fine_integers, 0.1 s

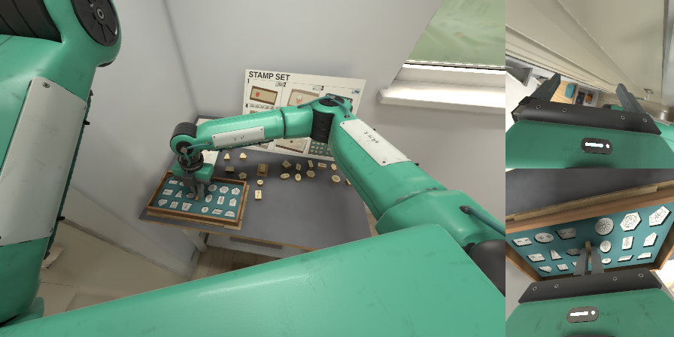R 463 95 38, -19 8 -98, -37 -93 -1, 7. L 238 296 767, -39 76 -52, 68 -15 -72, 110. Base. Head -12 52. Camera 129 -16 565, 60 -13 -79, -21 -98 0
46284,9501,3781,-30243,5791,3162,739,23776,29600,76695,-18463,-10501,-565,11000,0,0,0,-2148,9077

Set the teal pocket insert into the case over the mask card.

46271,9522,3355,-30238,5794,3153,0,23761,29587,76701,-18465,-10503,-564,11000,1,3,5,-2146,9077
